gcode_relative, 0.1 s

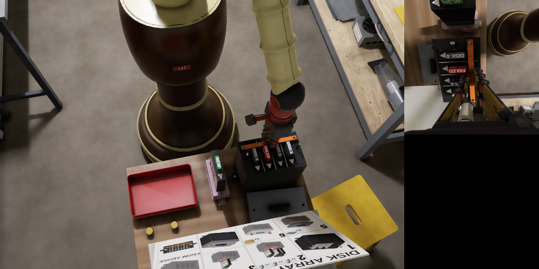R 527 237 184, -1 0 -100, -100 -5 1, 13. Base. Camera 978 -26 1260, -42 5 -90, 15 99 -2

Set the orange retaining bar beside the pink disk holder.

G91 G1 X0.3 Y0.2 Z7.8 A0.0 B0.1 C-0.2 S0.1
